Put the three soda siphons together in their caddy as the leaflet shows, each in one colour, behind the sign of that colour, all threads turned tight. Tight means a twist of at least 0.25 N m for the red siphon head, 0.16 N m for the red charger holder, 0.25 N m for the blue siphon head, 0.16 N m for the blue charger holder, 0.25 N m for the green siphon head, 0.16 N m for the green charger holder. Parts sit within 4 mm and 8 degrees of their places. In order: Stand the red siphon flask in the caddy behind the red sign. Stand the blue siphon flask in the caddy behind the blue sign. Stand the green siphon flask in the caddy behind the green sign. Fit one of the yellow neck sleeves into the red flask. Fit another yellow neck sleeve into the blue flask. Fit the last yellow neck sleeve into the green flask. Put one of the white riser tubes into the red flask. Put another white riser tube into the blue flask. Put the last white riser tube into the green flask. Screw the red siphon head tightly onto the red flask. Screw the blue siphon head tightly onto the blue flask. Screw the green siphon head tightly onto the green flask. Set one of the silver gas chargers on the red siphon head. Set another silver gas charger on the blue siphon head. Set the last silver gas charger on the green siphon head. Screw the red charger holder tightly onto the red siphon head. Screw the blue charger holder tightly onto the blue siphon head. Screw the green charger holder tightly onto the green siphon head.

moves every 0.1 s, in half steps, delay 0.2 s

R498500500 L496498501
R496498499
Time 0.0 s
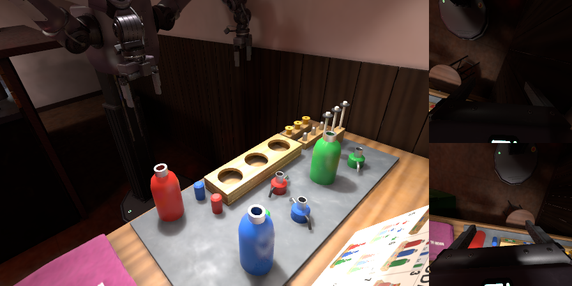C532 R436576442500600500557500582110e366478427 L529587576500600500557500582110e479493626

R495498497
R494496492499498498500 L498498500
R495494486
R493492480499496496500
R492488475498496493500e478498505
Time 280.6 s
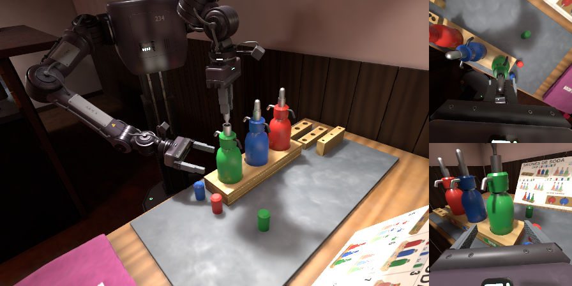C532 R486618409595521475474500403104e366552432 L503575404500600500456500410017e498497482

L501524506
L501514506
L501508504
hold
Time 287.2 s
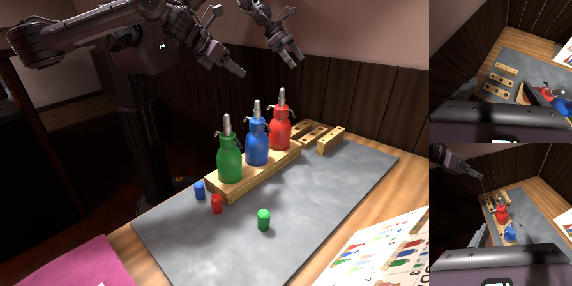C532 R513556431568568527537500407057e392521402 L573567483557575467449500414104e513486573

hold
hold
hold
hold
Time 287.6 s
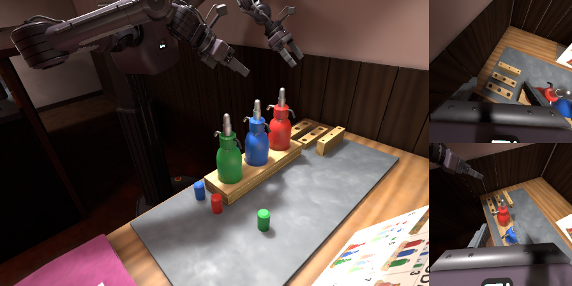C532 R516556434568568529539500408057e396521401 L573567487558575468452500412104e512486575

R488498481497502505500 L488516497499504498500e512518503
R476496455495502511500 L476534490496510493500e520534509
R468500430493504519500 L467554484492514490500e523540506
R461508414490506524500 L458568477491518487500
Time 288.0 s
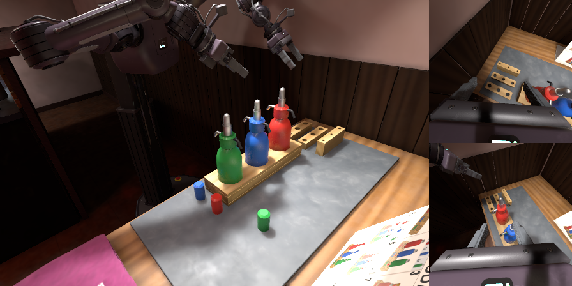C532 R515556432567569528539500408057e395521401 L573569486558574467451500413104e512487576

R459518408489506526500 L455576475489520485500e525554500
R456530409489506528500 L453576472487522485500e528570505
R457544413489508530500 L454574470487524485500e530586513
R460556420489508530500 L456574471485524486500e527596515
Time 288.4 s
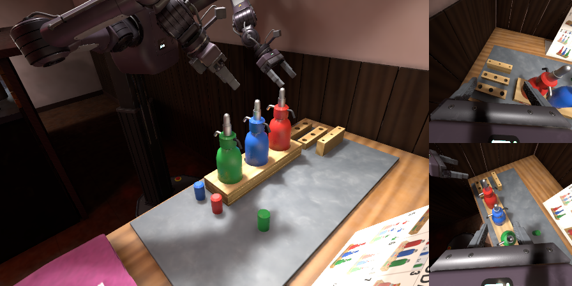C532 R506559410553582520535500406057e396520401 L563585480560565453438500421104e517497577

R464570429489506530500 L458574469485524486500e520604517
R468580439491506529500 L461570468483526486500e513604507
R471588450492506525500e523496497 L463562466481526485500e504594499
R475594459492506523500e540498497 L467554465481526487500e499592494
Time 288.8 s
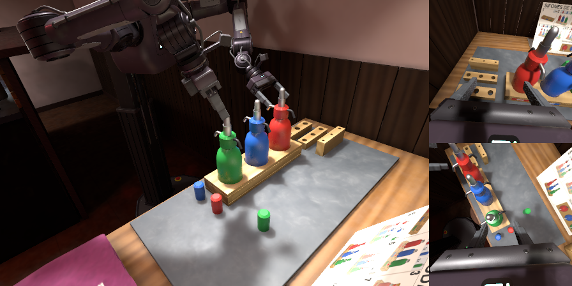C532 R498573393534593511530500405057e402517401 L554602472556553437425500434104e523517581

R481594467492504523500 L472546464481526487500e492590492
R483598475493504521500 L477540466481526487500e486588488
R488598483494504517500 L483530467480526489500e484576488
R489598487494504517500 L489520469482524491500e483564486
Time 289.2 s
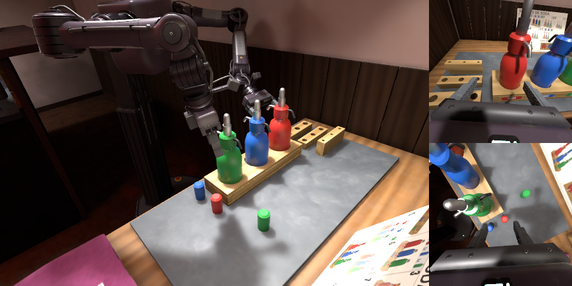C532 R493594384517598505527501404057e409516400 L547614464547538420414500449104e523537580

R490596491494504515500 L495510476485518494500e484548488
R491590496495502513500 L497504485489514495500e488534489
R492572498498502510500 L498500493
R498548501499502506500 L498496500498502500500
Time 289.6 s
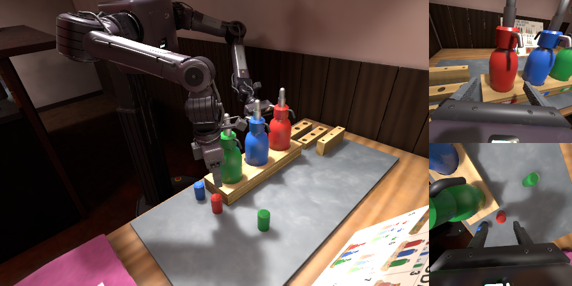C532 R491617380504600501524500403057e420519401 L546619458536525410407500463104e519551578

R497524503
L499498504
hold
hold
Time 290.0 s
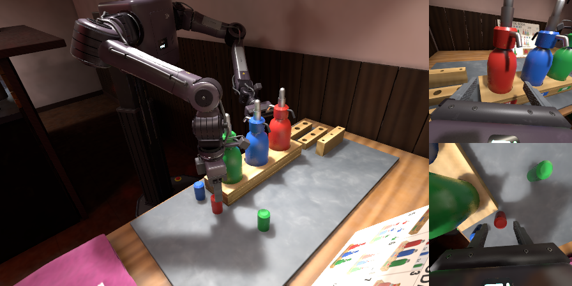C532 R491626380500600500523500403057e427523402 L546619457534523409406500465104e519553578

hold
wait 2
R498496501 L498498500
hold
hold
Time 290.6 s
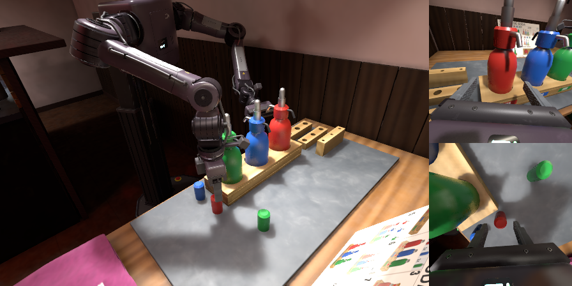C532 R491626380500600500523500403057e427523402 L546619457534523409406500465104e519553578

hold
R499520504 L506504485
R499540504 L513508464
R498548501 L516510450
R498542500 L519510447498500500500
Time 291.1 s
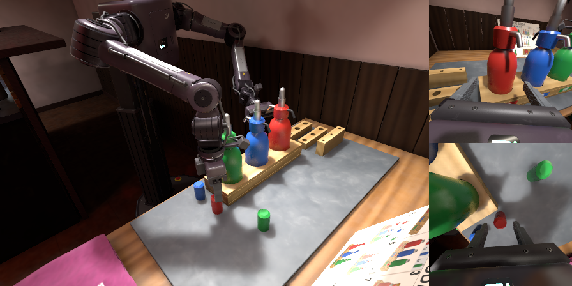C532 R491628380501600500523500403057e428523402 L546619455534523409406500465104e518553576

R498522501 L516510452
R497504503 L513508464
L506502483
L500498498
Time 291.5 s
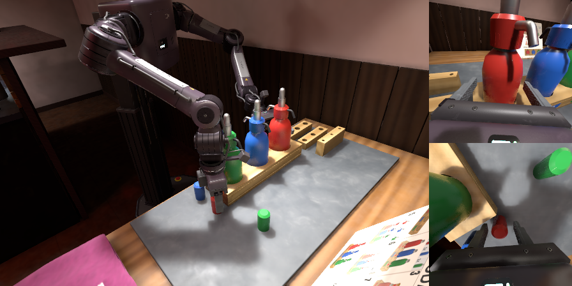C532 R491637380500600500523500403057e430527402 L551622444534523409406500465104e515558565

R499496504
R499496504500500500466 L499498504500500500460
L499498504500500500460
L499498504500500500460
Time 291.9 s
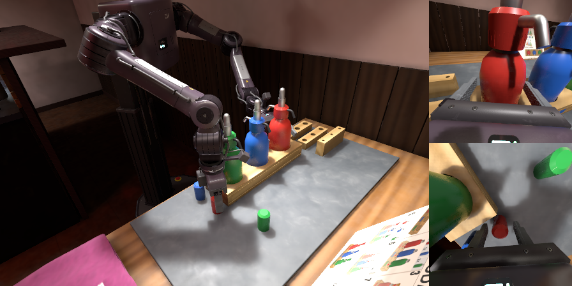C532 R491637380500600500523500403057e430527402 L552623441534523409406500465104e513559562

hold
L498496501
L498496501500500500473
hold
